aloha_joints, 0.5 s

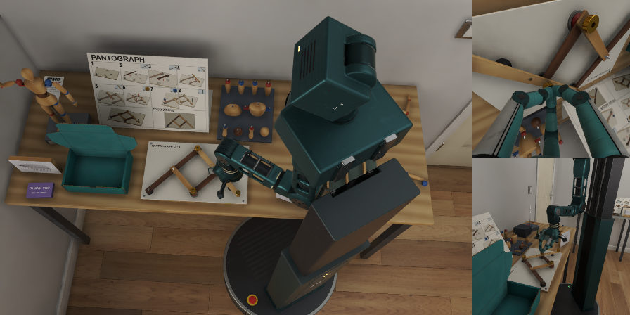R joints -32 -13 109 3 -105 16, 319 129 864, 49 14 -86, 83 24 51, 0, tips 0 -4 151, 7 4 154, -7 4 153. Torso joints 812. Base. Camera -245 355 2328, 36 -19 -92, -48 -88 0
[-0.556, -0.233, 1.906, 0.045, -1.834, 0.287, 0.00, 0.000, -0.004, 0.151, 0.007, 0.004, 0.154, -0.007, 0.004, 0.153, 0.812, 0.000, 0.000, 0.000]

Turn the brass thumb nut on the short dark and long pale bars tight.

[-0.691, -0.080, 1.742, 0.187, -1.655, 1.612, 0.00, 0.000, 0.001, 0.149, -0.005, -0.003, 0.147, 0.004, -0.002, 0.148, 0.812, 0.000, 0.000, 0.000]
